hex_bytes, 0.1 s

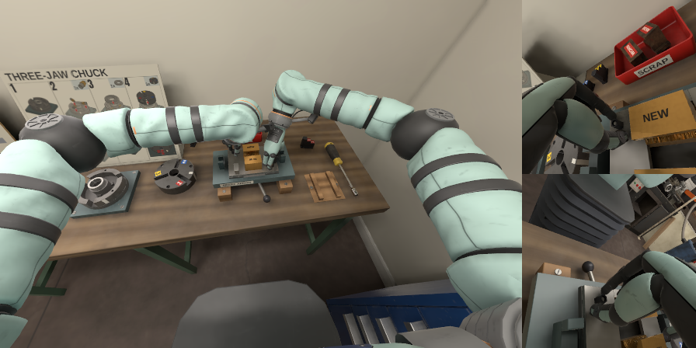R 40 402 337, 0 100 0, -48 0 -88, 9, tips 13 24 105, 13 54 106, 5 37 62. L -83 402 391, 0 100 0, 60 0 -80, 9, tips 13 -24 104, 13 -54 105, 6 -36 62. Base. Camera 492, 1 80 60, 100 -1 0

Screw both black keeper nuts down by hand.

800800800800800800FF3800800800800800800800800800800800800800800800F83800800800800800800800800800800800800
